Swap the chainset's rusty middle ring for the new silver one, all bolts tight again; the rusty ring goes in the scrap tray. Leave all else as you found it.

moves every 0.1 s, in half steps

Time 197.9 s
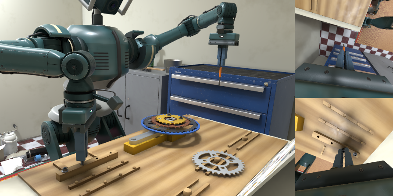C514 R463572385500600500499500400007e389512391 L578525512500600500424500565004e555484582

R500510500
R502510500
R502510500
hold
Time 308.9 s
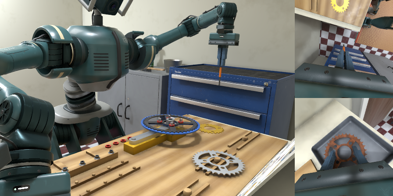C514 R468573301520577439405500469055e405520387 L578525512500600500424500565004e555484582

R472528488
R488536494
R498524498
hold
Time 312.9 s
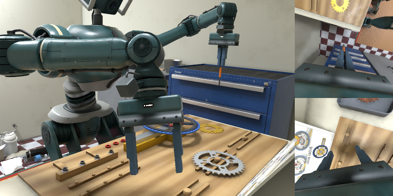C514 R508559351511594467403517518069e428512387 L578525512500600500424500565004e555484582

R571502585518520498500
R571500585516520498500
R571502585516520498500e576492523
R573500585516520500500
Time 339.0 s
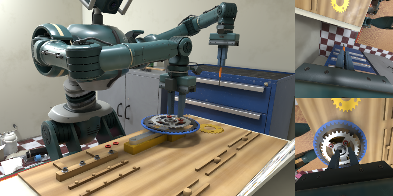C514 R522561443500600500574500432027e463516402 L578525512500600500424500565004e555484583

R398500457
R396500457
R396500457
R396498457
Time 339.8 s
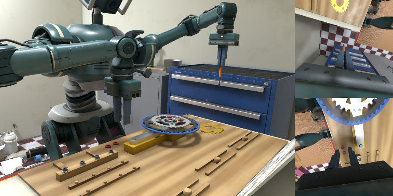C514 R481564425501600500574499432027e420518387 L578525512500600500424500565004e555484583

R464582484
R488584496500498502500
R498554500
R500522500
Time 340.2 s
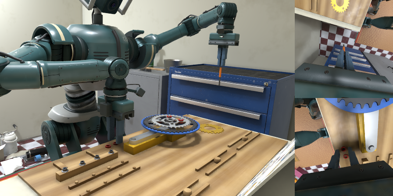C514 R478578424500600500574500433027e413524387 L578525512500600500424500565004e555484583

hold
hold
hold
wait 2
R500504498
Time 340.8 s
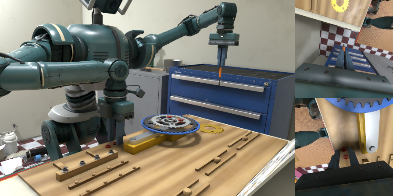C514 R478578424500600500574500433027e413525387 L578525512500600500424500565004e555484583

R500510498
hold
hold
hold
R500500502500500500473
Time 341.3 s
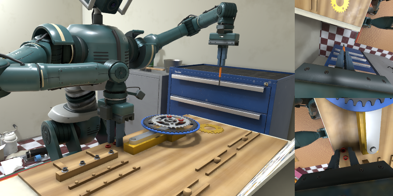C514 R478579424500600500574500433027e413525387 L578525512500600500424500565004e555484583

hold
R500500500
hold
hold
hold
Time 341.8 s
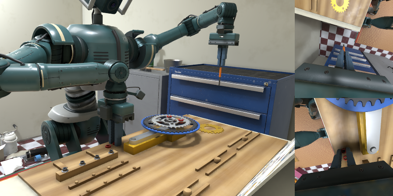C514 R478579424500600500574500433016e413525387 L578525512500600500424500565004e555484583

R500494500
R500486500
R500462500e504474498
R500428500e504462496
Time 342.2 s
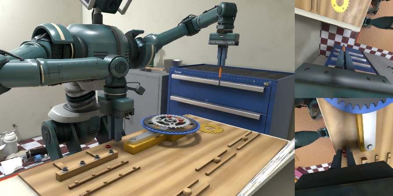C514 R478574424500600500574500433016e413523387 L578525512500600500424500565004e555483583

R514414510
R538428524
R562454539
R578480547
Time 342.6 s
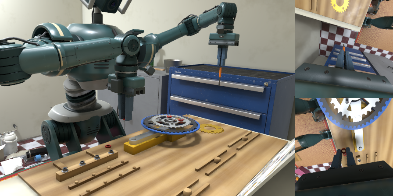C514 R487561430500600500574500433016e424517387 L578525512500600500424500565004e555483583

R586494551
R592500553
R588504553
R584512551
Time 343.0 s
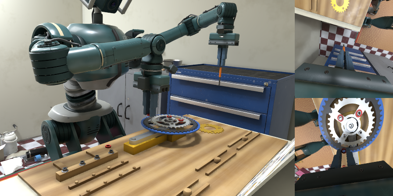C514 R505561441499600500574501433016e446517393 L578525512500600500424500565004e555483583

R564516537
R532514518
R506510504
hold
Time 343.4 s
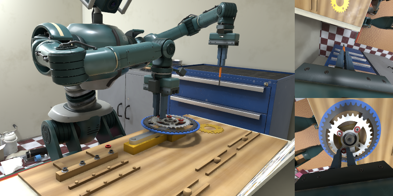C514 R512563445500600500574500433016e455518397 L578525512500600500424500565004e555483583

hold
hold
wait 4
R504502504
R506504506
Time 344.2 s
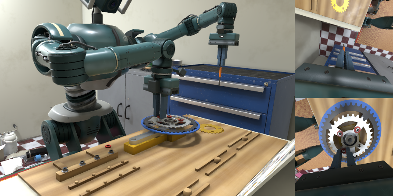C514 R512564445500600500574500433016e455518397 L578525512500600500424500565004e555483583

R504506504
R500506500
R498504498
R498502498
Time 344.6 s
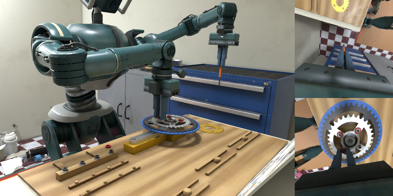C514 R512565445500600500574500433016e455519397 L578525512500600500424500565004e555483583

R498500498
R498500498
hold
R502500500
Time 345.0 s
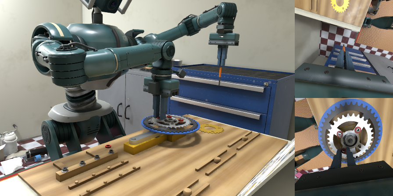C514 R512565445500600500574500433016e454519397 L578525512500600500424500565004e555483583

hold
hold
R500500502
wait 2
R500504500
R500508500
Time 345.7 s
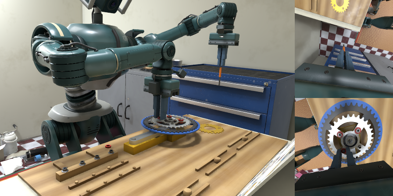C514 R512565445500600500574500433016e455519397 L578525512500600500424500565004e555483583

R500508500
hold
hold
hold
R500500500500500500511
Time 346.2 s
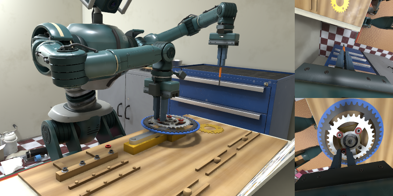C514 R512566445500600500574500433016e455519397 L578525512500600500424500565004e555483583

hold
hold
hold
R500490500
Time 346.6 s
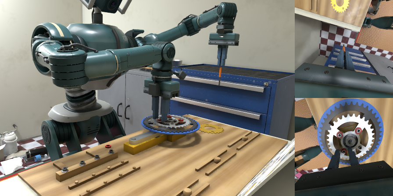C514 R512566445500600500574500433027e455519397 L578525512500600500424500565004e555483583

R500474500
R480470486
R442482461
R413494441
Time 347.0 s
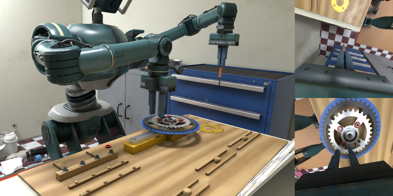C514 R507561441500600500574500433027e449517394 L578525512500600500424500565004e555483583

R405500435
R405500437e382494467
R405500437
R407506437
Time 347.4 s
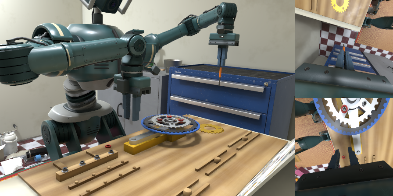C514 R487561428501600500574499433027e425517387 L578525512500600500424500565004e555483583

R413518441
R434546455
R464582476
R490586492
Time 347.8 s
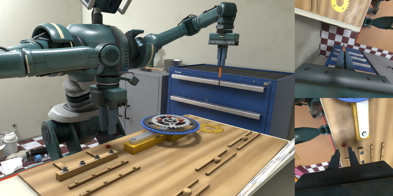C514 R473571419500600500574500433027e405521387 L578525512500600500424500565004e555483583

R500556498
R500522500
R500506500
hold
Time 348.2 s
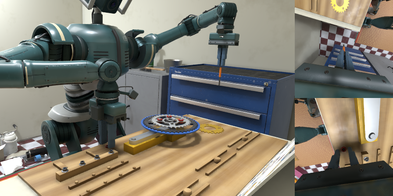C514 R473578418500600500574500433027e405523388 L578525512500600500424500565004e555483583

hold
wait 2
R500504500
R500510500
hold
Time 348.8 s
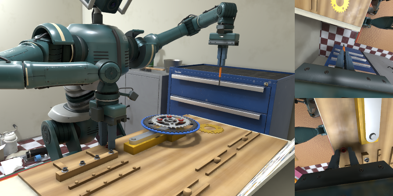C514 R473579418500600500574500433027e405524388 L578525512500600500424500565004e555483583

hold
hold
R500500502500500500473
hold
R500500500
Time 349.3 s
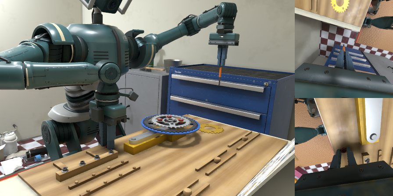C514 R473579419500600500574500433016e405524388 L578525512500600500424500565004e555483583

hold
hold
hold
R500494500
R500486500
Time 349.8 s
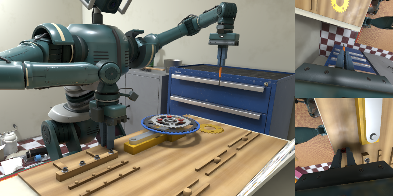C514 R473579419500600500574500433016e405524388 L578525512500600500424500565004e555483583

R500460500
R500428500
R516414506e522464492
R542426516e560468493
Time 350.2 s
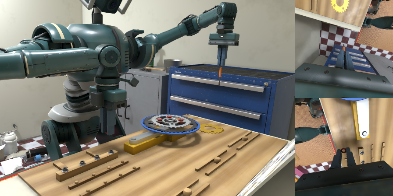C514 R474566419500600500574500433016e407519387 L578525512500600500424500565004e555483583

R570454527e592484495
R588480531e606492501
R596496535
R600500535
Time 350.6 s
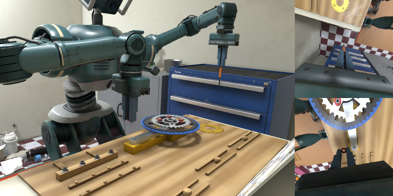C514 R491560425499600500574501433016e428516387 L578525512500600500424500565004e555484583

R598500535
R598500535
R598504535
R594512533
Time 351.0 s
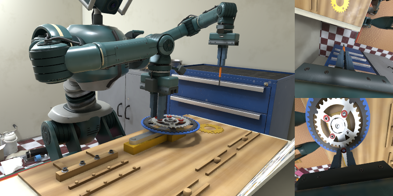C514 R512560433499600500574501433016e449516394 L578525512500600500424500565004e555484583

R570516525
R534516512
R508512502
hold
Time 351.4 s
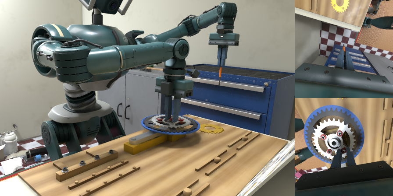C514 R521563436500600500574500433016e457517398 L578525512500600500424500565004e555484583

hold
hold
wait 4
R504502502
R506506504
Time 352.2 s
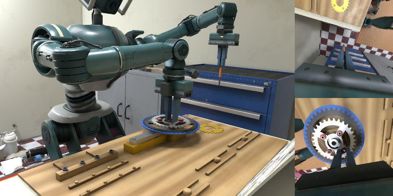C514 R521564436500600500574500433016e457517398 L578525512500600500424500565004e555484583

R502508502
R498508500
hold
R498502498
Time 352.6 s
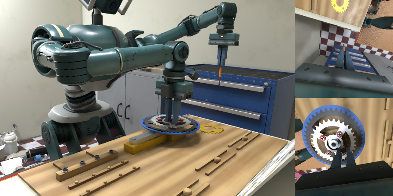C514 R521565436500600500574500433016e457518398 L578525512500600500424500565004e555484583

R498500496
R498500496
hold
R500500500
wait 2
R500502500
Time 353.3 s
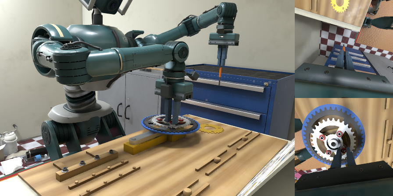C514 R521565436500600500574500433016e457518398 L578525512500600500424500565004e555484583

R500508500
hold
R500504500
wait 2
R500500500500500500511
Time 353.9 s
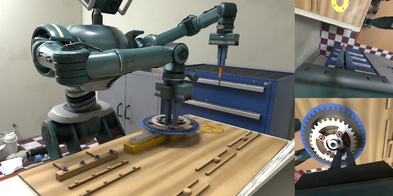C514 R521566436500600500574500433016e457519398 L578525512500600500424500565004e555484583

hold
hold
hold
R500490500
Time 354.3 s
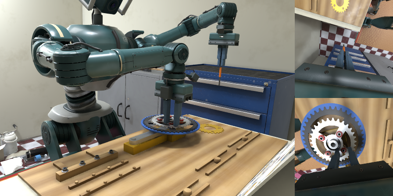C514 R521566436500600500574500433027e457519398 L578525512500600500424500565004e555484583

R500472500
R500468500
R500480502
hold
